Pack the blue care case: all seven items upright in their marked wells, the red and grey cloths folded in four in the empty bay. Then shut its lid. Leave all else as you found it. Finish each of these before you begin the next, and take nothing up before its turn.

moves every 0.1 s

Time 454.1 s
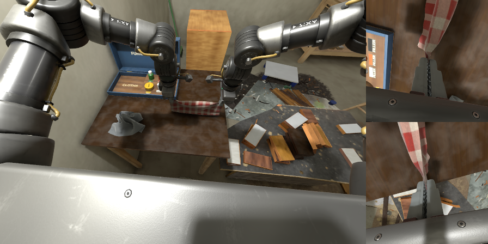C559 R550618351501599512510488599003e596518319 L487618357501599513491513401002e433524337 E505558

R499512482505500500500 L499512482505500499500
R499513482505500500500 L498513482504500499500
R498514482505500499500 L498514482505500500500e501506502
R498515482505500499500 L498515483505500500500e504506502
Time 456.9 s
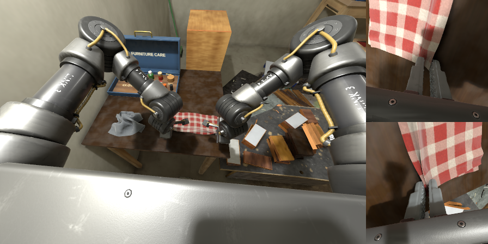C559 R547642324504594534509466594014e583538327 L485642330503594534492534406008e447542339 E505558

R499496493486500502500 L500495493486501500500
R498494494487500502500 L500494493487501500500
R499489497489500501500e516485494 L500489497489500501500
R500483501490500501500e512480493 L500483501490500501500
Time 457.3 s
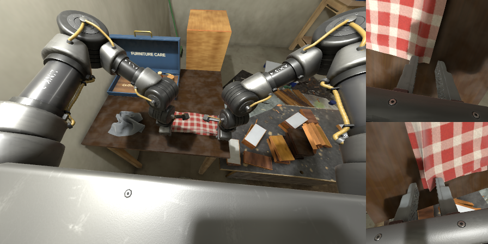C559 R547638322502598518509482598028e591534325 L485638328502598518490518402028e438539339 E505558

R500480503491500501500 L500479503491500501500
R501479504491500501500 L500479503491500501500
R501479504491500501503 L500480504491500501503
R500480504491500501500 L500480504491500501500e491483497
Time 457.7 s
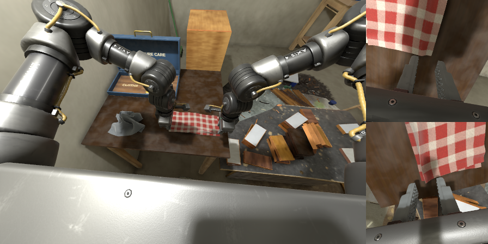C559 R547630324501600506509494599031e596526322 L485630330501600506490506401030e433532339 E505558

R500484503493500501500 L500484503493500500500e494486497
R500490502496500500500 L500490502496500500500
R500495501498500500500 L500496501
hold
